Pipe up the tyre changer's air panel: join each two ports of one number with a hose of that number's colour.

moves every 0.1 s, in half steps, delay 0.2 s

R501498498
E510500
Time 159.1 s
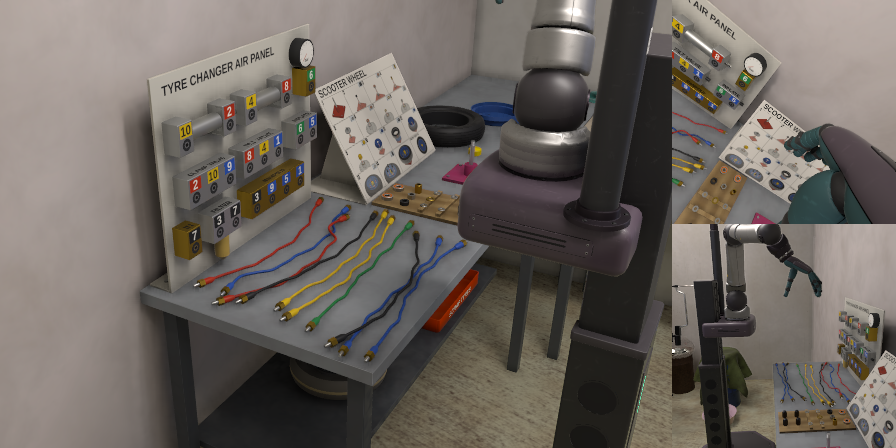C527 R573578669500600500413500550096t515488623i521606624m504606625r487607622l472604602e594516571

E535499
E568498
E598497
E614497
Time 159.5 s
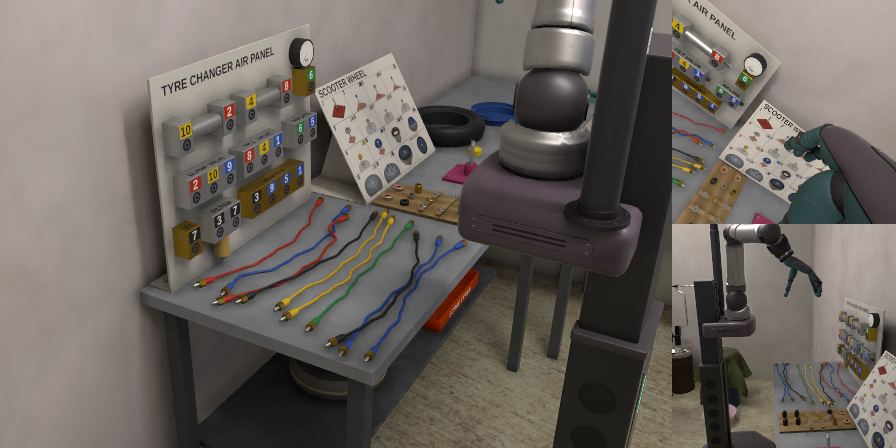C527 R573578669500600500413500550096t515488623i521606624m504606625r487607622l472604602e594516571

E611497
E588497
hold
hold
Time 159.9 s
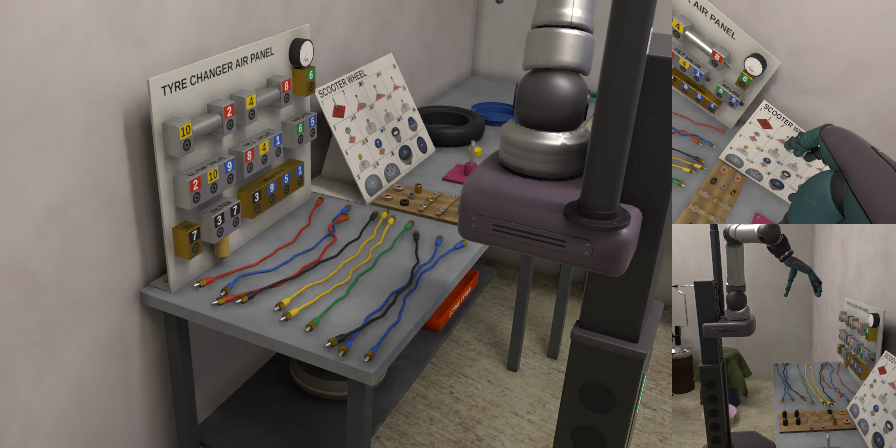C527 R573578669500600500413500550096t515488623i521606624m504606625r487607622l472604602e594516571

hold
hold
hold
hold
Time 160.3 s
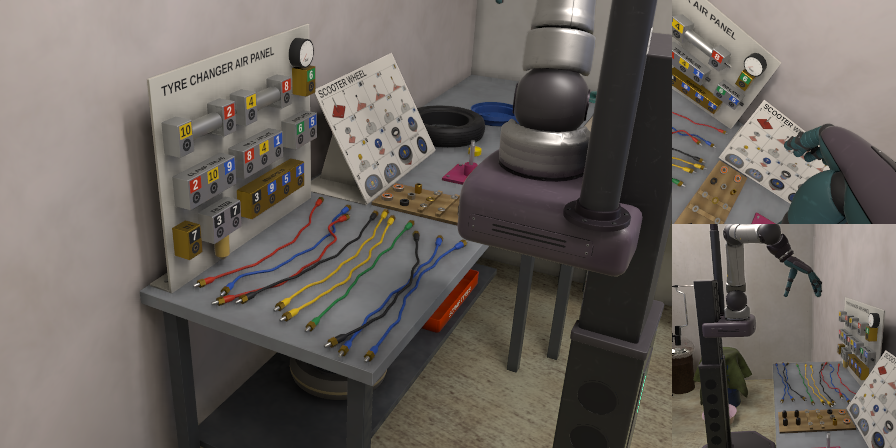C527 R573578669500600500413500550096t515488623i521606624m504606625r487607622l472604602e594516571

hold
B499498500
B497489500
R501500497 B493475500
B489460500
B486449500
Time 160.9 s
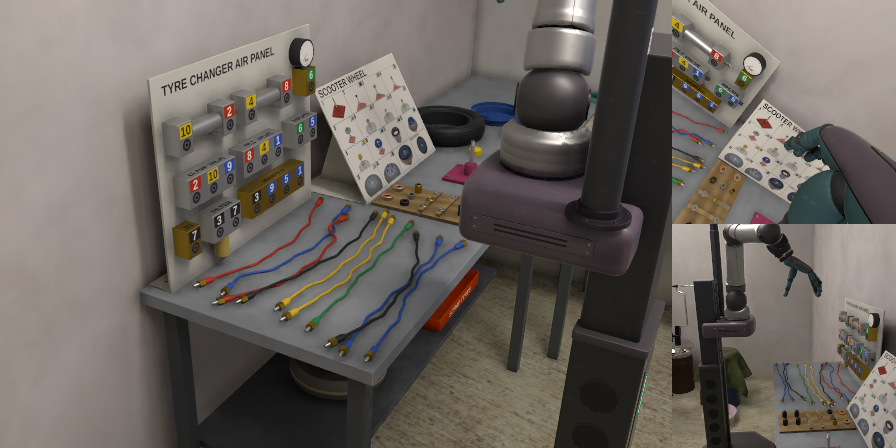C527 R574577670500600500413500550096t515488623i521606624m504606625r487607622l472604602e596516572

B484444500
B484446500
B486453500
B490464500
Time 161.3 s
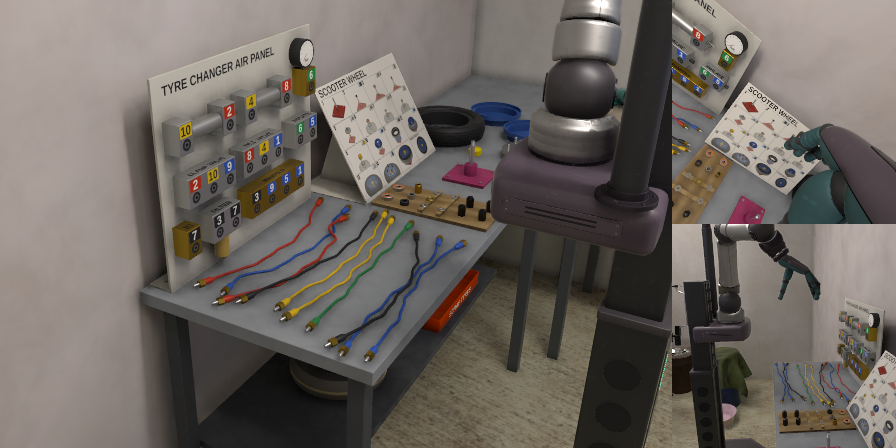C527 R588578684500600500413500550096t515488623i521606624m504606625r487607622l472604602e610516586

B494478500
hold
hold
hold
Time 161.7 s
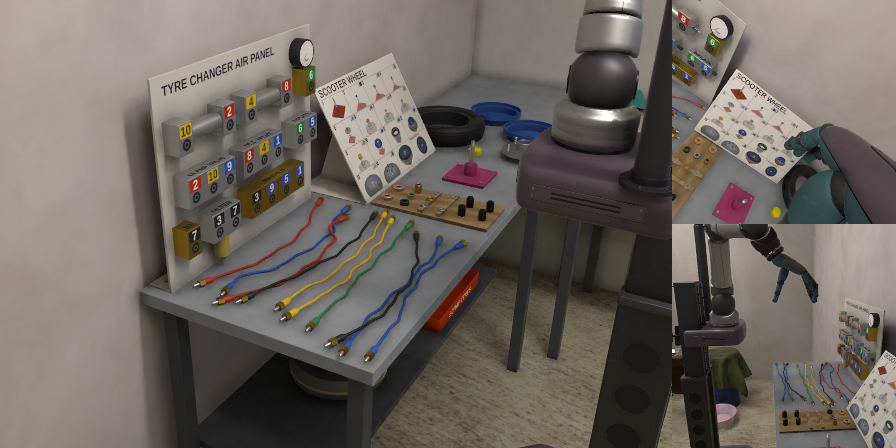C527 R601578696500600500413500550096t515488623i521606624m504606625r487607622l472604602e622516597

hold
hold
hold
hold
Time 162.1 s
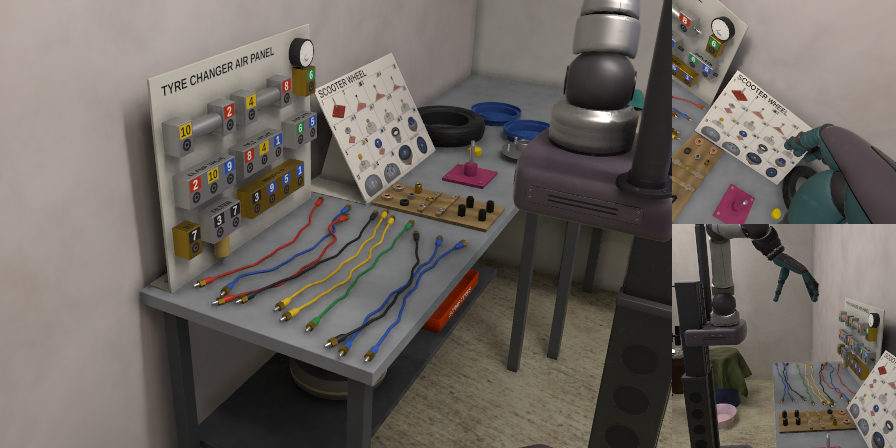C527 R600578695500600500413500550096t515488623i521606624m504606625r487607622l472604602e622516597

hold
hold
Ri499500500m500496500
Ri497500500m500476497r500484501l500495502
Ri496500500m501449480r500456492l502471507
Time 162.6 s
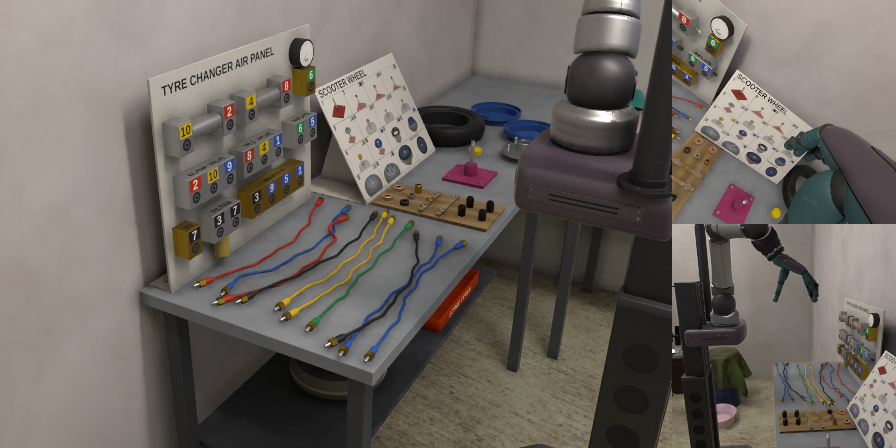C527 R600578695500600500413500550096t515488623i521606624m504606625r487607622l472604602e622516597

Ri495500500m502445456r502438465l506442491
Rm502466456r503452448l507442463
Rm501488473r502478457l505467455
Rl501493467
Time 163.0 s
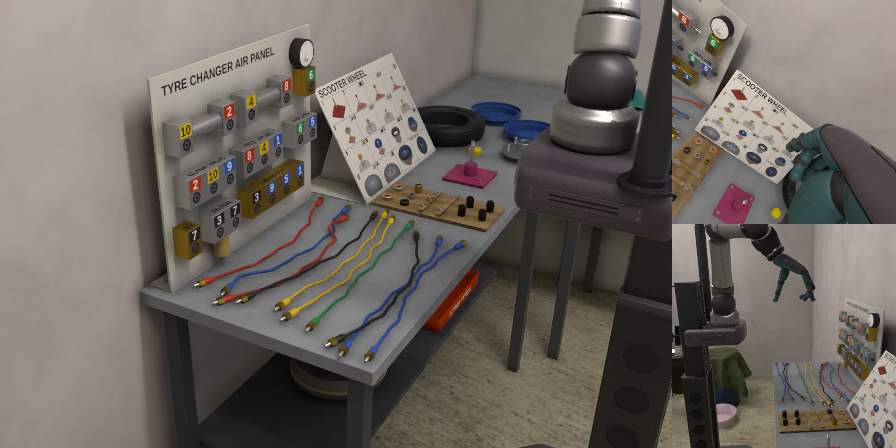C527 R600578695500600500413500550078t515488623i517605624m505556605r488561612l474572608e622516597

Rm500499495r500500495l500500489
Rr500500498l501500498
Rr500500498l500500498
hold
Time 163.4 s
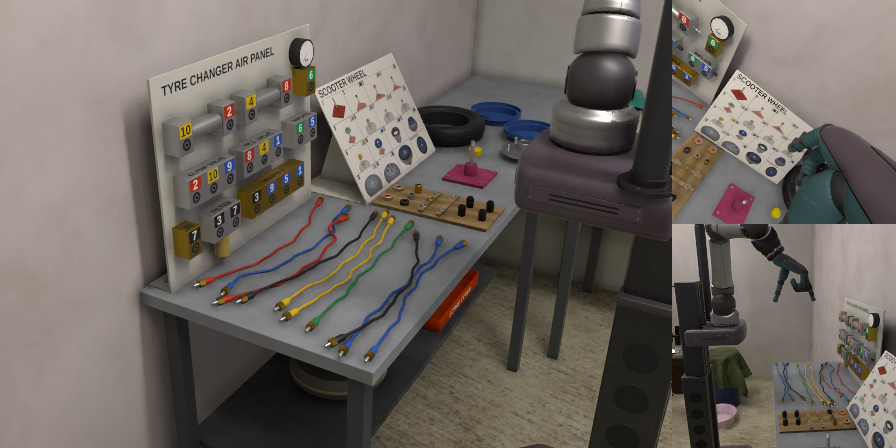C527 R600578695500600500413500550072t515488623i515605624m506544577r490539569l478539562e622516597

Rl500500498
Rt500503501i500494501r500501498
R489508488t500512501i500483498r500501499
R473522477i500483497
R447540461498500501500t500511500i500485489
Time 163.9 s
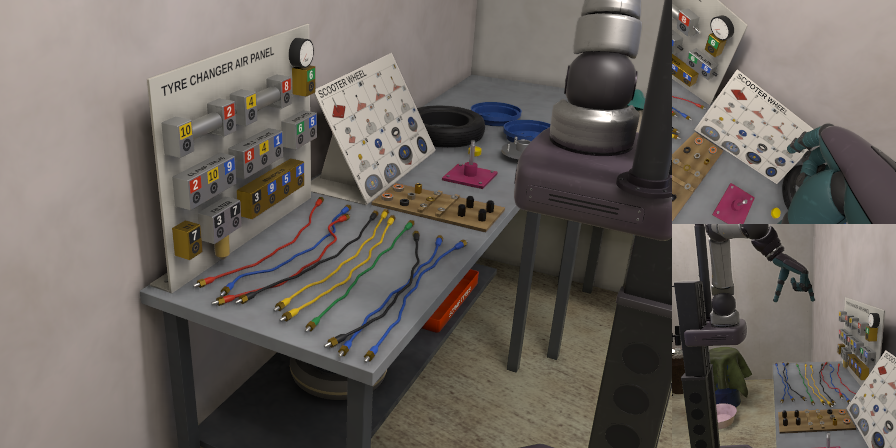C527 R600578695500600500413500550068t515489623i515601625m506544574r490540566l479539560e622516597

R429554449497500502500t500509496i501487485
R416566438492500502500t500511490i501489488
R411572434491500501500t500513483i501490493
R409576435491498501500t500510486i501491499
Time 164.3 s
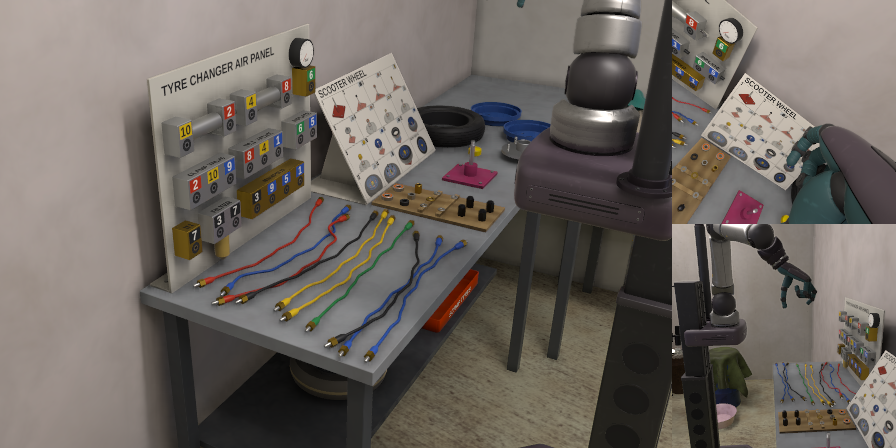C527 R591585689499600498413500550041t515505623i516578611m506544574r490540566l479539560e620514594

R409576435491498501500t501510492i501495500
R407574436491498501500t501510497i500495500
R408572433491500501500t501511499i500496500
R408572433491500501500t500502499i501495498m500500499r500500499l500500499
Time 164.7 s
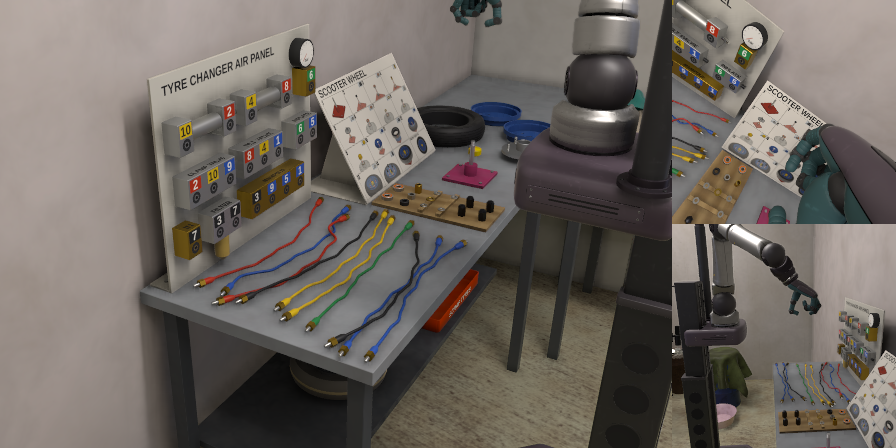C527 R575599678499600493413503549023t516519607i517569608m506544574r490540566l479539560e616513591

R410572432491500501500t500496500i500498500m500499500
R409572430491500501500t501500500m500500501
R409572430492500502500t501503500m500500501
R409570430492500502500r500500501
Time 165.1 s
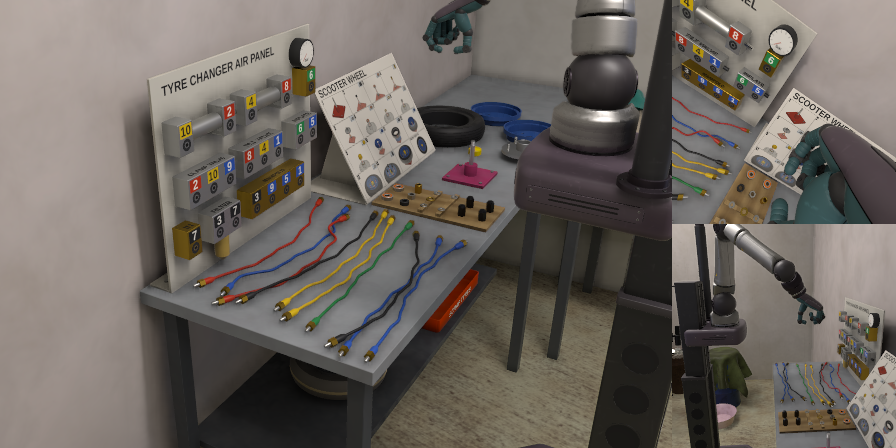C527 R561610668499599488413505549015t517524606i518565607m506544573r490540566l478539559e613513592

R409570430494502501500t500503499i501496498r500501500
R408568429494502501500t501509496i502490495m500500497r500501498l501501498
R410570428494502501500t500502500i500501500m500501500r500501500l501500500
R410568428495502503500m500500501r500500501
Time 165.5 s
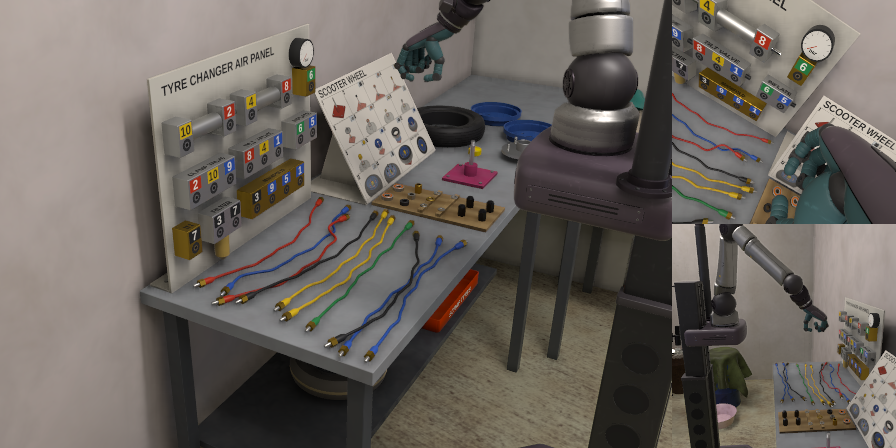C527 R543624654498598482413507549011t517527606i518563607m506543574r490540566l478539559e608515596

R412570428495500503500
R412570428495500503500t500498501l500500501
R412570428493500504500
R413570426493500504500
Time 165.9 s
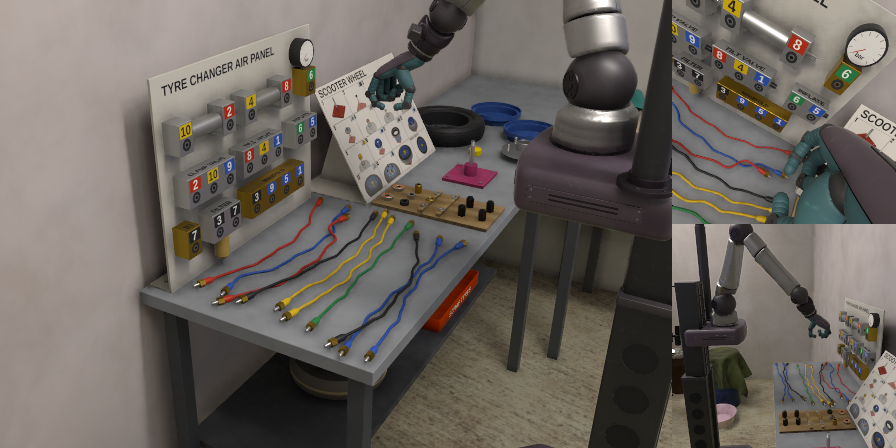C527 R527636642497598479413508549010t517529606i518565608m506543574r490540566l479539559e601518603

R414570427
R416572426496500505500
R414572427494500506500
R414574427494500506500
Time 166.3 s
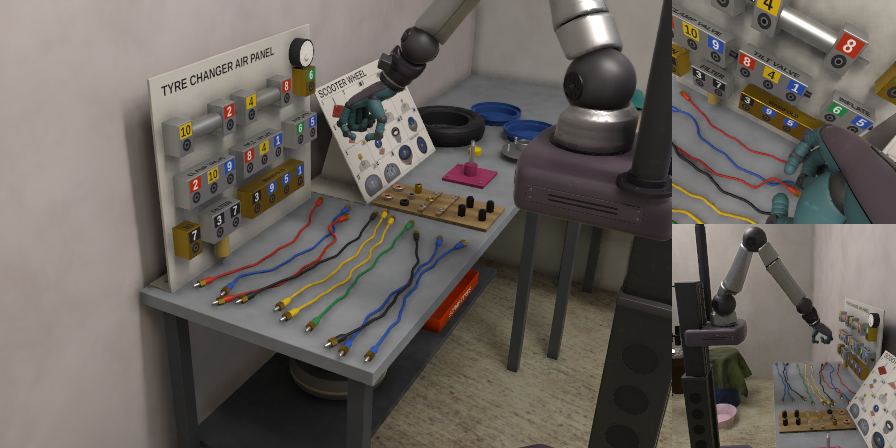C527 R511649629496597475413509549011t518529606i518566608m506543575r490540566l479539560e591526612

R414572427494498506500
R415572425495498507500
R416572424493498508500
R417572425493498508500
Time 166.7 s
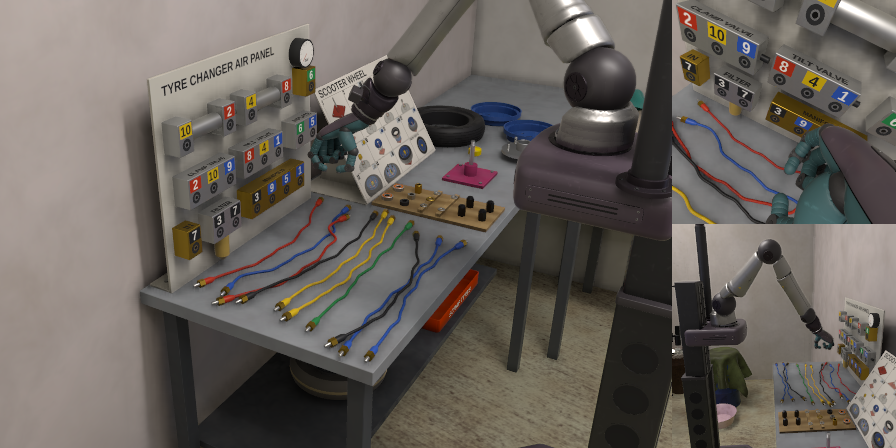C527 R495662616493596471413508548011t518529606i518566608m506543575r490540566l479539560e578538620

R416570426492498509500
R416570426492498509500
R416572426493500511500e440618516
R414572427493498511500e442622508
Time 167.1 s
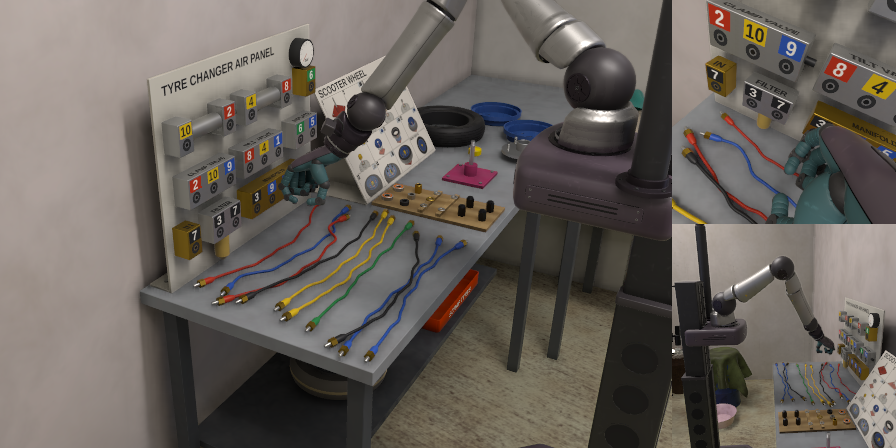C527 R480675603489594467412506546011t518529606i518566608m506543575r490540566l479539560e566555626

R414572427493498511500e443624498
R413570433493498511500
R414568439493498511500
R423558455492500509500
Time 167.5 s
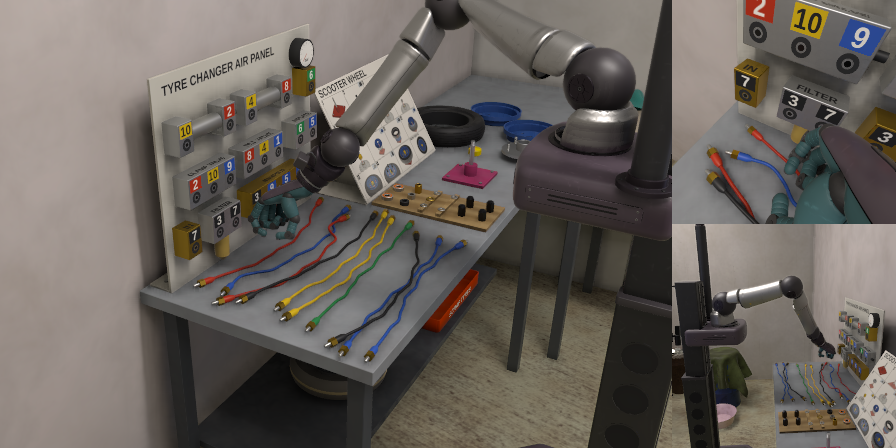C527 R465688590484591462411503545011t518529606i518566608m506543575r490540566l479539560e555575627

R436548470493500508500
R460528486494500506500
R481512495
hold
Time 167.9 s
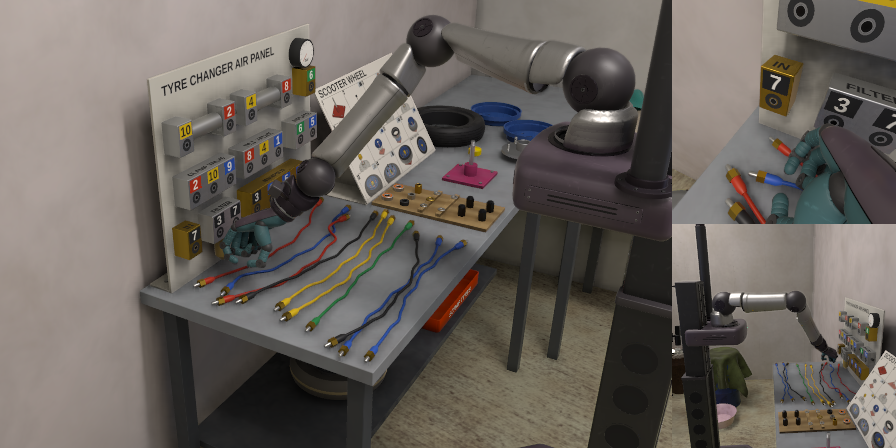C527 R451698582480589458410501544011t518529606i518566608m506543575r490540566l479539560e547591622

hold
R503498501
hold
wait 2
R503496501
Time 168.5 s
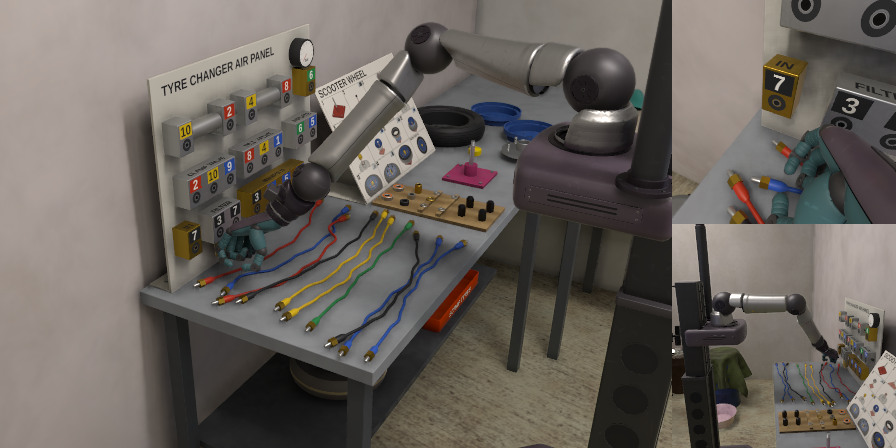C527 R450699582479588457410500544011t518529606i518566608m506543575r490540566l479539560e546595621

hold
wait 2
R497512499
R492526498503502501500
R485542495
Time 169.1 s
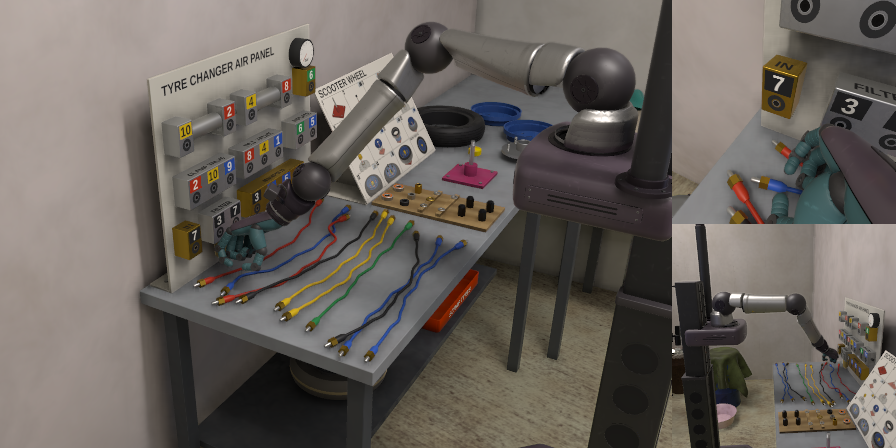C527 R450699582479588457410500544011t518529606i518566608m506543575r490540566l479539560e546595621

R483546491503504501500
R483542491
R490534490
R494520494
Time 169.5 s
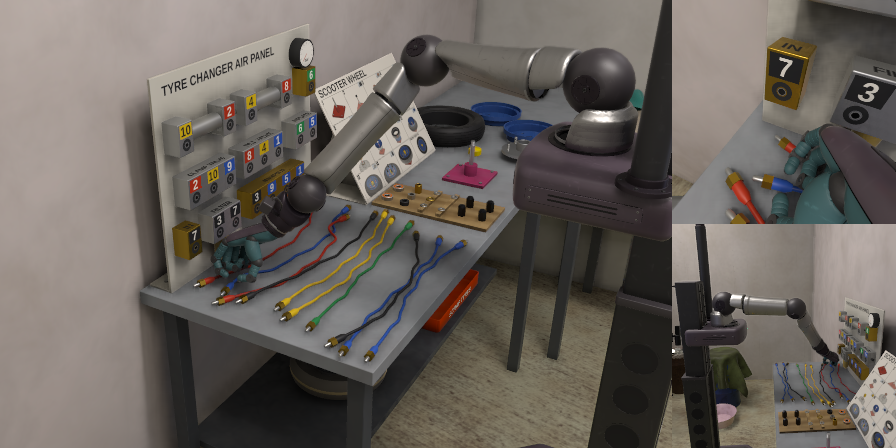C527 R447706581479588458411500545011t518529606i518566608m506543575r490540566l479539560e544600619

hold
hold
hold
hold
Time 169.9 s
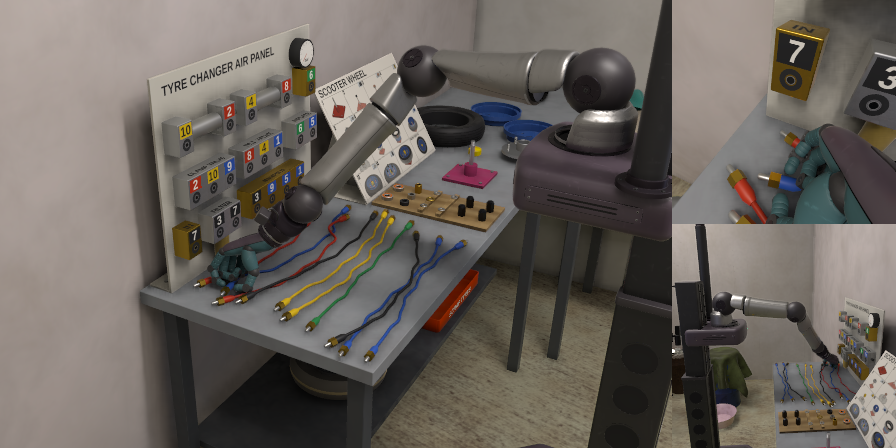C527 R445709580478588459411500546011t518528606i518566608m506543575r490540566l479539560e542605616

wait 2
R503500501
hold
R501502502
R501502502
R502504499
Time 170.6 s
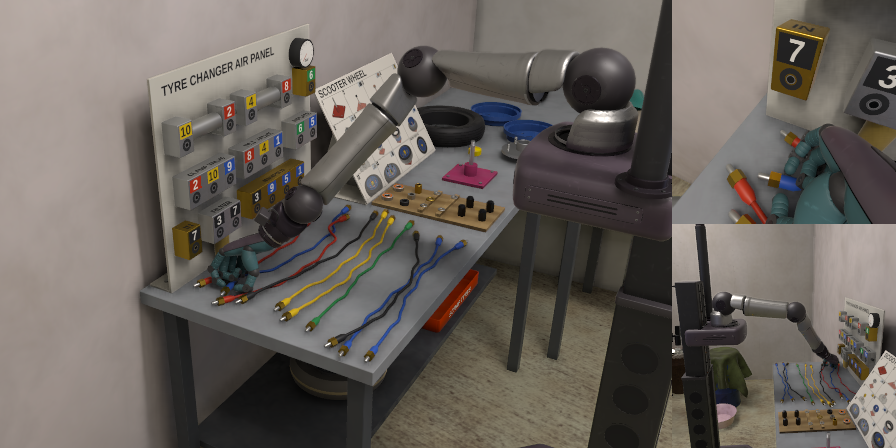C527 R445709580478588459411500546011t518528606i518566608m506543575r490540566l479539560e542605616

hold
R502504499t499500500
hold
R503498501
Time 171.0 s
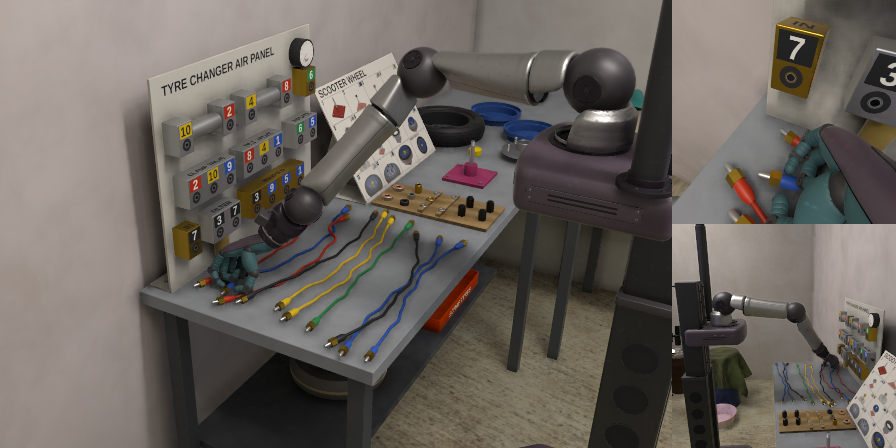C527 R445710580478588459411500546011t518528606i518566608m506543575r490540566l479539560e542606616

hold
R502498499
hold
hold
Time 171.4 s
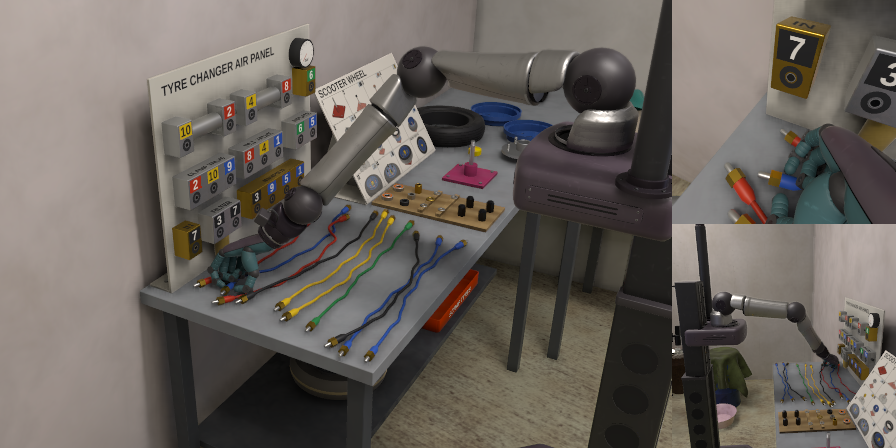C527 R445710580479589459411500546011t518528606i518566608m506543575r490540566l479539560e542605616

hold
hold
Rt500501500i500499500
Rt500505500i500495500
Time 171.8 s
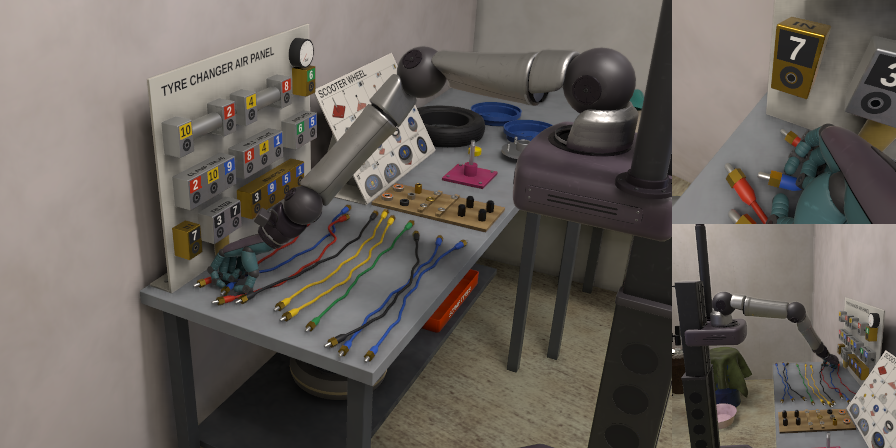C527 R445710580479589459411500546011t517528606i518566608m506543575r490540566l479539560e542605616

hold
Ri500495500
Ri501495500
Ri501495500
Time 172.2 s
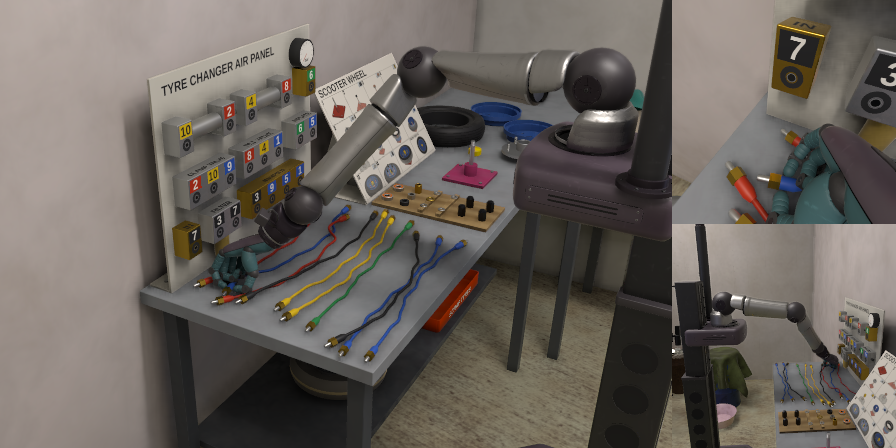C527 R445710580479588459411500546007t518531607i518562608m506543574r490540566l479539560e542605616

Rt500503500i500499500
Rt500503498i500496498m500500499r500500499l500500499
Rt501510495i502490495m500500497r500500497l500500498
Rt501515491i503485491l501500497
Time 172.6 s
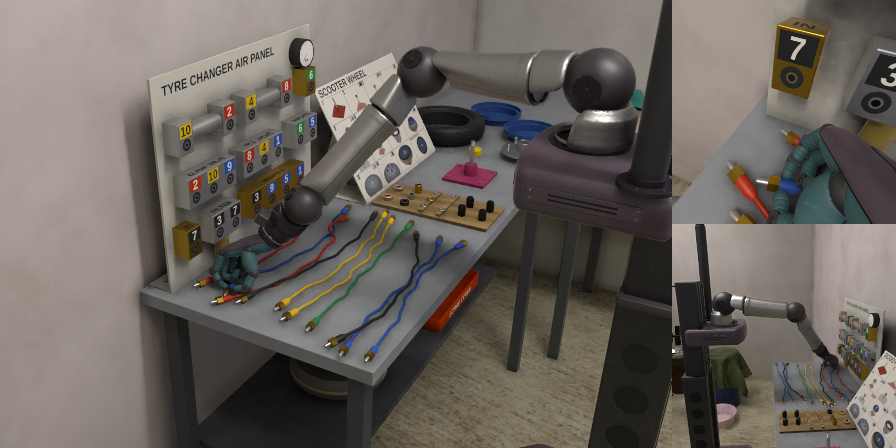C527 R445710580479588459411500546004t518532607i518559608m506543574r490540566l479539560e542605616

Rt502516491i503485491m500500497r500500497
Rm500500497r500500497l501501497
Rm500500497r500500497
Rm500500497r500500497l500500498
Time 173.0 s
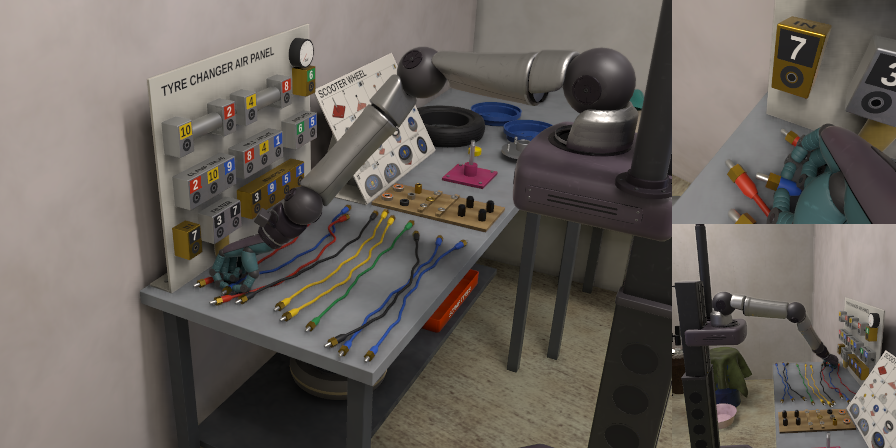C527 R445710580479589459411500546002t518533606i519556607m506543571r490540563l479539557e542605616

Rt501516491m500500497r500500497l500500498
hold
Rm500500497r500501497l500501498
hold
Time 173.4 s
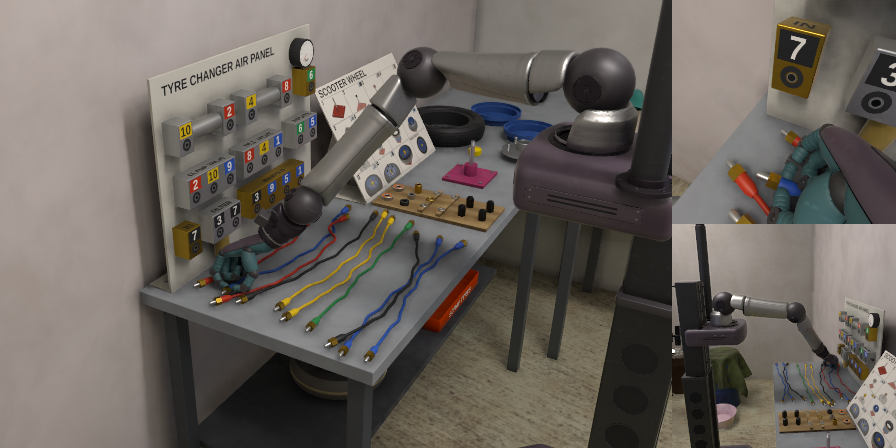C527 R445710580478589459411500546001t518534606i519556607m506543567r490540559l479540554e542606616

hold
R508490498501500502500i503485491m500501498r499501499l500501499
R518474492504500502500
R528446488509506504500
R534418487510512506500m500501499r500501499
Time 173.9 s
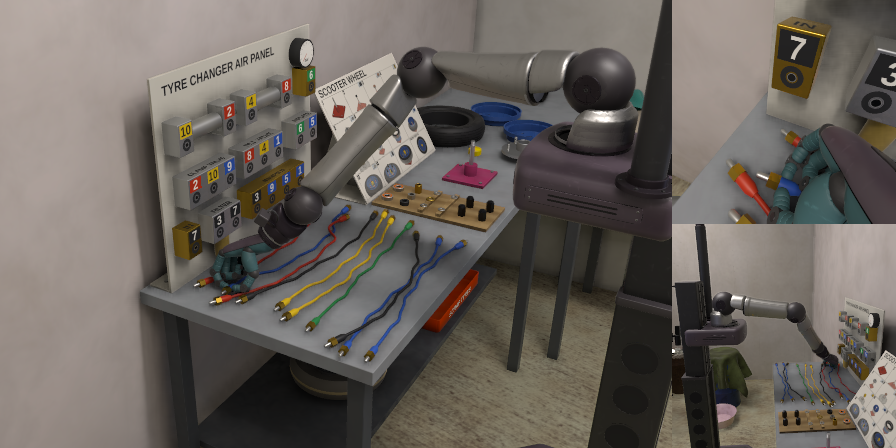C527 R445710580478589459411500546001t518534606i519556607m506544564r490541557l478541552e542605616

R535392493510518506500
R532378500507522505500e517404518
R526368506507526505500e518398511
R523368508505528504500e518400503
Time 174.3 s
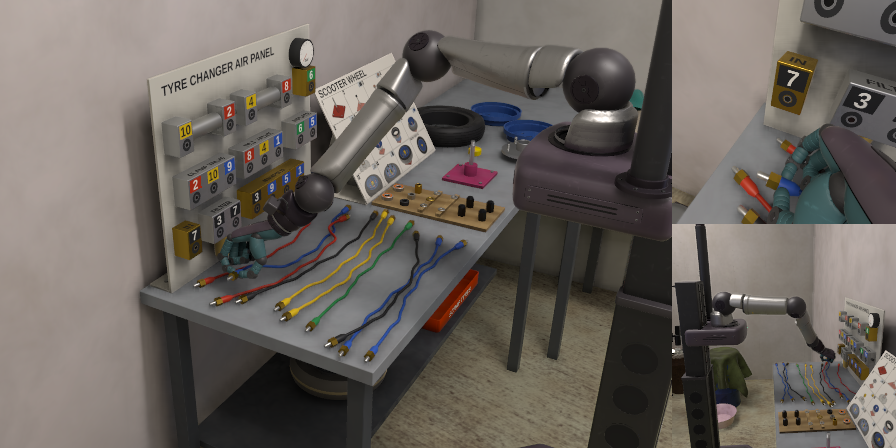C527 R450698578474590465414494551002t518534606i519556608m506545563r490542556l478541551e545596621

R519366510505528504500e519398496
R517366513502530503500e520400491
R513364515502530503500e522402485
R512364516502532503500
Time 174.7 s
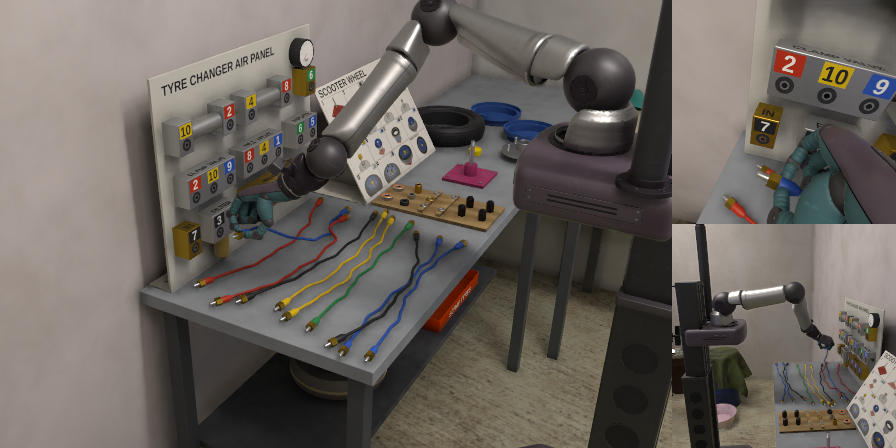C527 R453678579467590472422490562002t518534606i519556608m506545562r490542556l478541551e549579622

R512364516502532503500
R513364518502532503500
R514366520502532503500e532418475
R516368523500532504500
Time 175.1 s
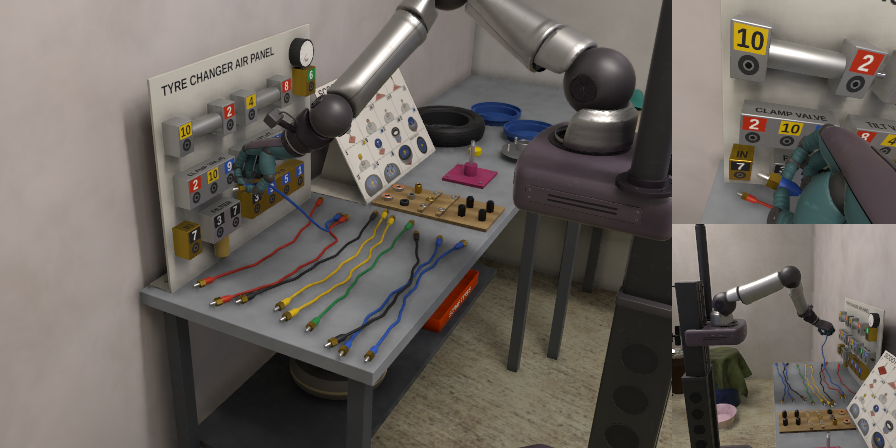C527 R455652583459589482437487577002t518534606i519556608m506545562r490542556l478541551e553562619

R517368525500534504500
R519368528500534504500
R525370532500536504500e542436473
R533374537498536504500e545442478
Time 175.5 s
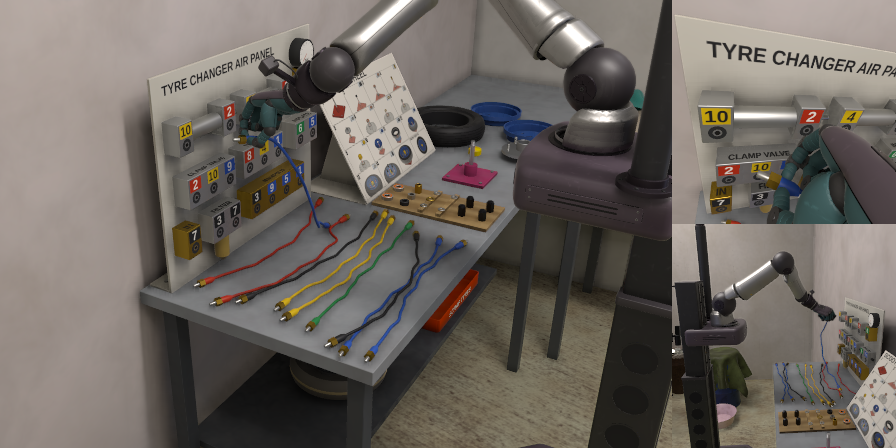C527 R457629587454588491454485587002t518534606i519556608m506545562r490542556l478541551e559547615

R543384547496538505500e553446483
R556396560493540504500e563448489
R572428572490538506500e572456500
R587466582485536506500
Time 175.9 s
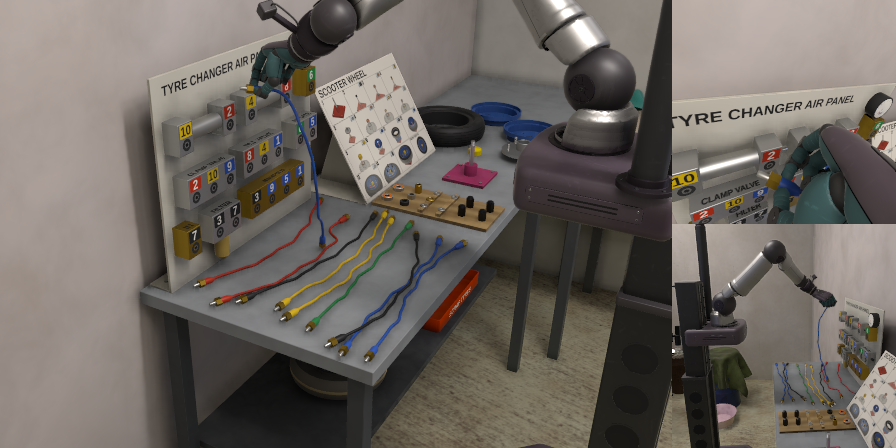C527 R462607594451587500474485595002t518534606i519556608m506545562r490542556l478541551e568536611

R593508585481532504500
R593538585478530499500
R584564576476526495500
R574584568476524491500
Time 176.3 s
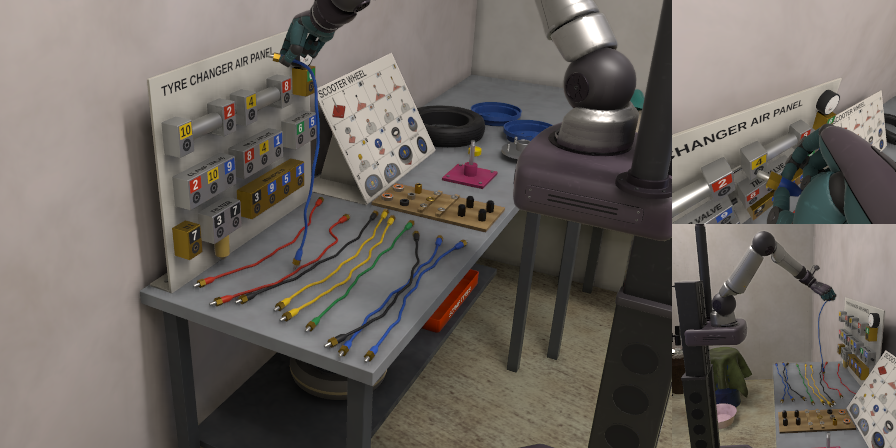C527 R475599607448585504496493600002t518534606i519556608m506545562r490542556l478541551e581529612

R565598564477520488500e522536550
R557602566479520487500
R548600571481520490500
R542596580484522493500
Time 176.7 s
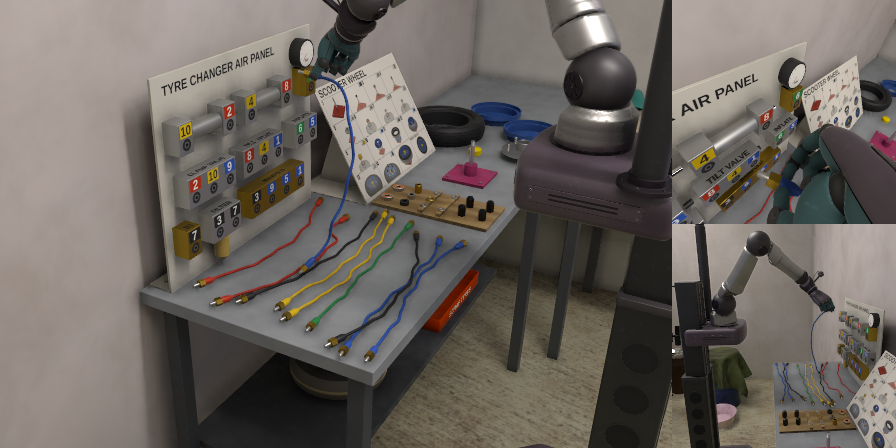C527 R487610618451587501510505599002t518534606i519556608m506545562r490542556l478541551e589531618

R536592586489524497500
R533588592495526499500
R527584598496526500500e496556541
R522580603498526501500e494560541
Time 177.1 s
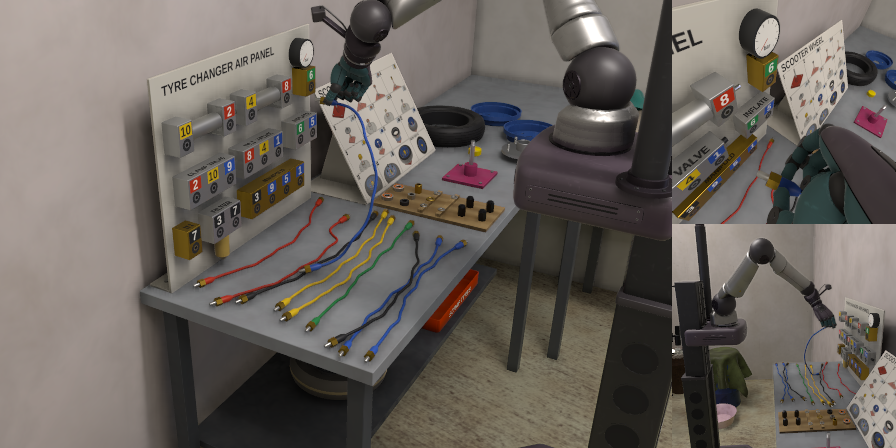C527 R495628631456590496522515596002t518534606i519556608m506545562r490542556l478541551e590539626

R517580606499526503500e490564538
R512580604502526503500e483564535
R501578601503524505500e477568532
R489576597506520506500e469572527
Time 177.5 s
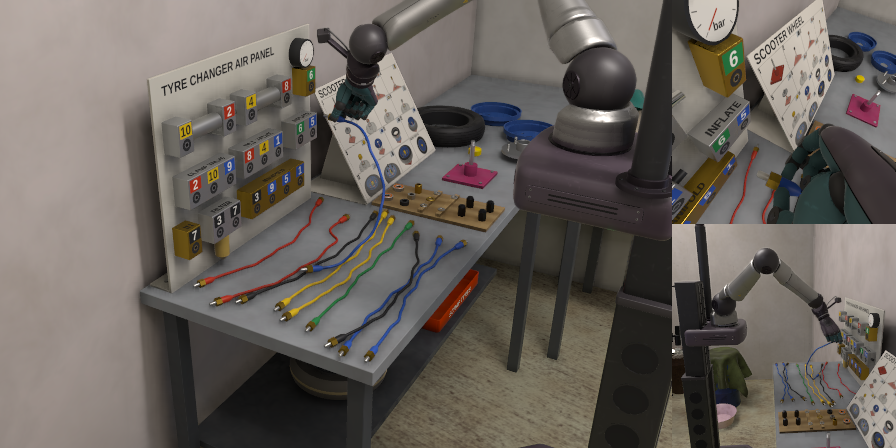C527 R500643648456590500537518591002t518534606i519556608m506545562r490542556l478541551e589549633

R475566581506514506500e465568520
R466552561506506506500e466558513
R470530536e474540508
R481514515
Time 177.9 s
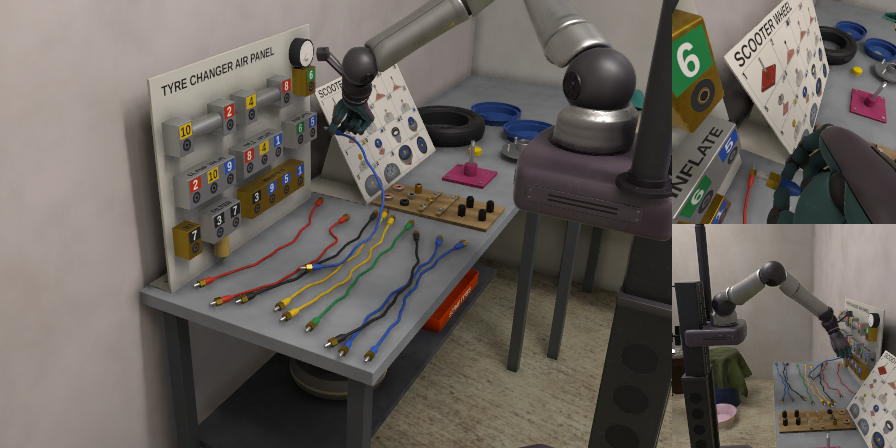C527 R498658668454588509549518585002t518534606i519556608m506545562r490542556l478541551e585561638

R495502503
R499498498501500502500
hold
hold
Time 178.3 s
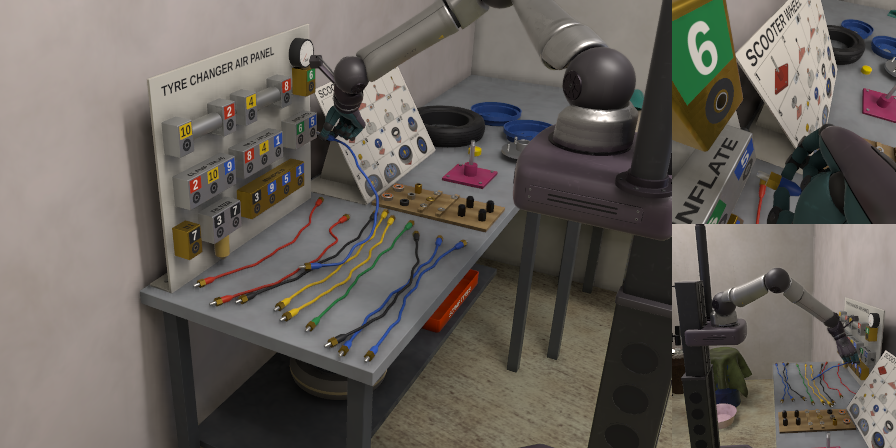C527 R494662673452587510549517585002t518534606i519556608m506545562r490542556l478541551e582566640

hold
hold
hold
R502498496
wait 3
R498500504
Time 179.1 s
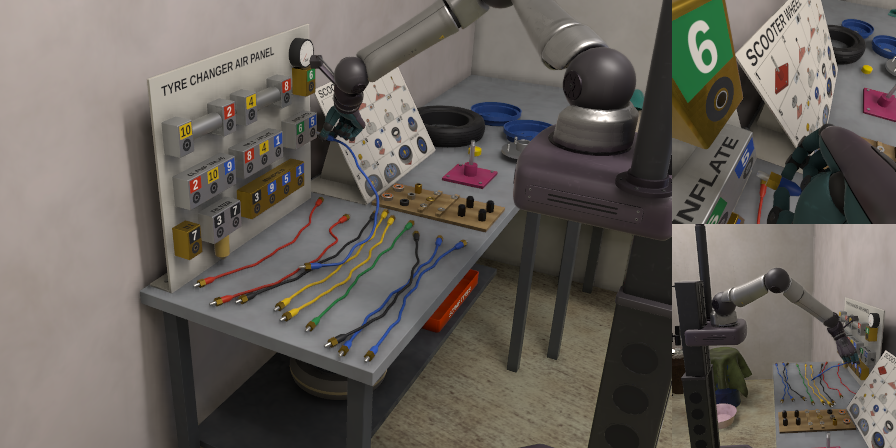C527 R494662673452587510549517585002t518534606i519556608m506545562r490542556l478541551e582566639

R493502508
R492502509
R492500507
R493498504
R493498504
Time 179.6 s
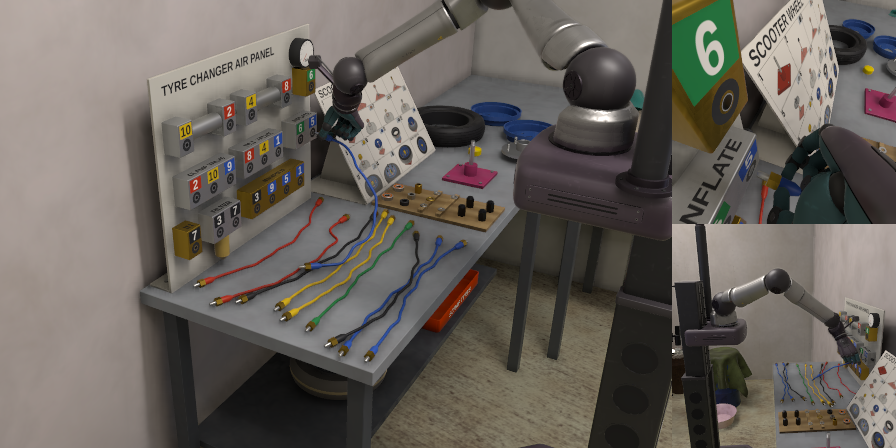C527 R493663674452587510549517585002t518534606i519556608m506545562r490542556l478541551e581567640

R493496504
R493494504
R493490504
R493488504
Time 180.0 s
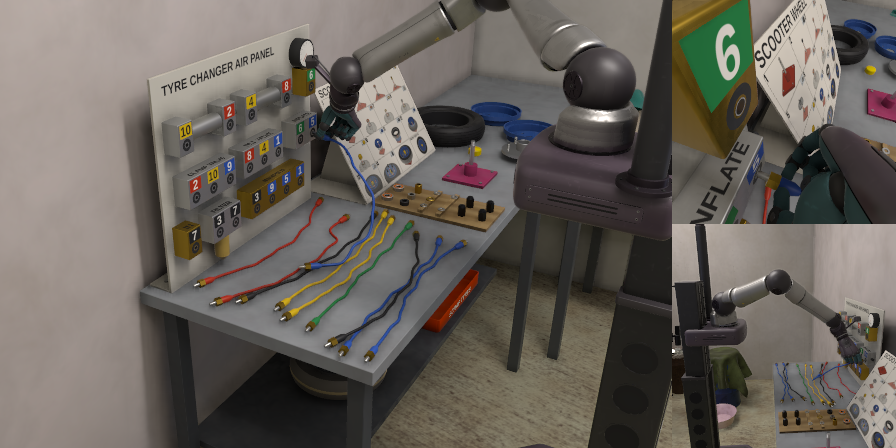C527 R492663675452587510549517585002t518534606i519556608m506545562r490542556l478541551e580568639

R490488506
R486488508
R480490509
R481492507
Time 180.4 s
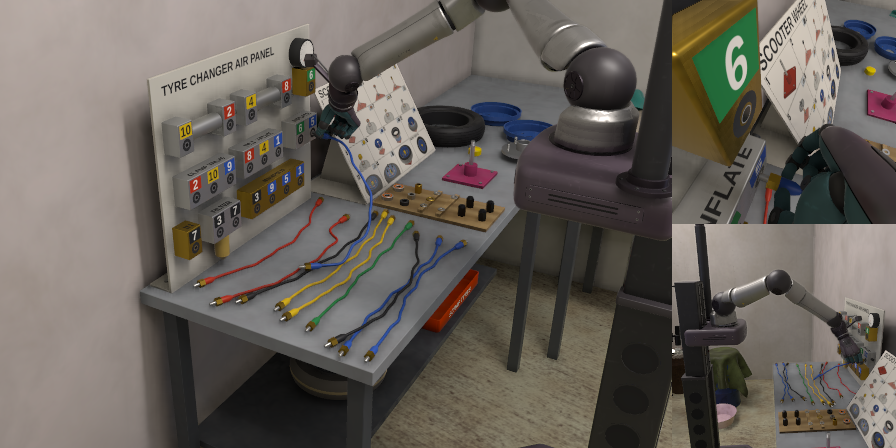C527 R491662676452587510550517585002t517534607i519557608m506545562r490542556l478541551e579568639

R477490509
R474490508
R474490508501500502500
R475490505
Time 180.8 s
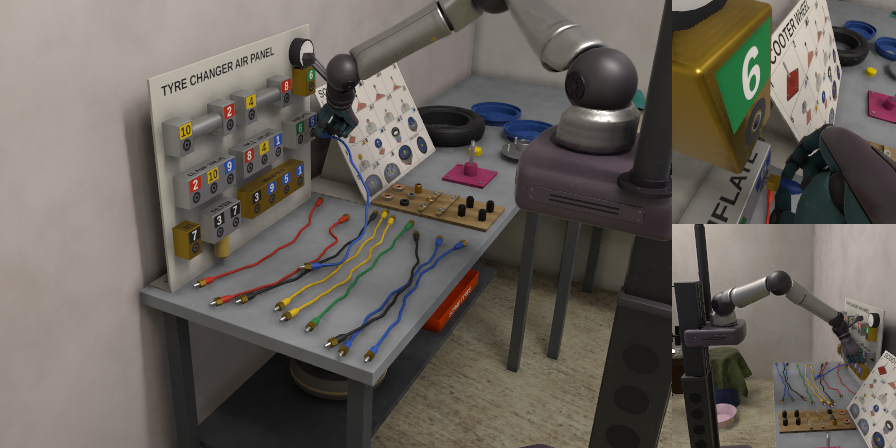C527 R490662677452587510550517585002t516534607i518557608m506545562r490542556l478541551e578569639

R483490503
R491492501
R496492500
R498492497
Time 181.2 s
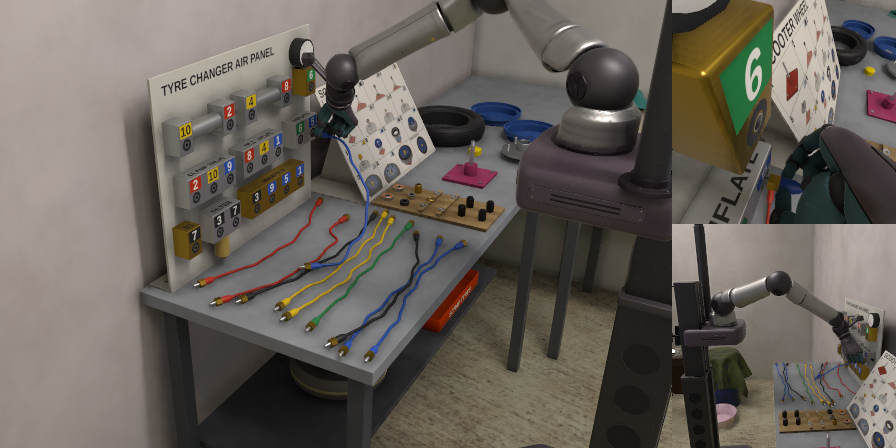C527 R490662677452587511551517584002t516534607i518557608m506545562r490542556l478541551e578569639

R498494497
R498494497
hold
hold
